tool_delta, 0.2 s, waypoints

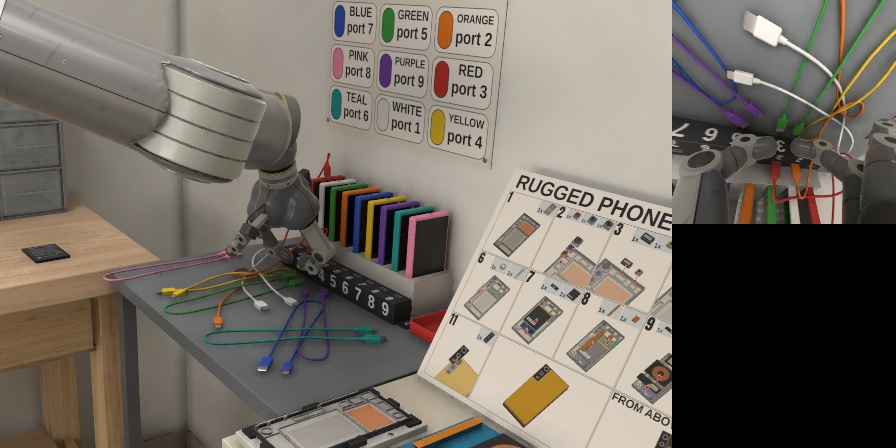R -50 432 1205, 15 92 37, -82 -9 57, 15, tips 0 -20 158, 30 117 163, 0 18 160, -30 125 157. Base. Camera 473, 1 29 96, 100 -4 0

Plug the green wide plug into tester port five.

R502501503501498501499t500500500i500507493m500500500r500500500 B500500500
